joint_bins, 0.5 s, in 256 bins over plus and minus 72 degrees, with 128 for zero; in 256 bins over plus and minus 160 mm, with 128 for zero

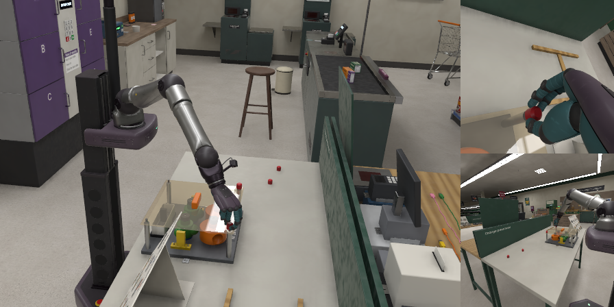R joints 40 67 -16 53 34 27 -28, 586 -520 151, -1 -1 -100, 77 -64 -1, 14, tips 14 32 124, 24 60 125, 6 62 125, -10 42 56, -22 42 51. Torso joints 828. Base. Camera 722 -1766 964, -10 91 -40, 99 13 4

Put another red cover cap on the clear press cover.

128 129 128 127 128 128 128 0 128 126 129 128 129 129 128 129 129 128 128 128 128 128 128 128 128 128 128
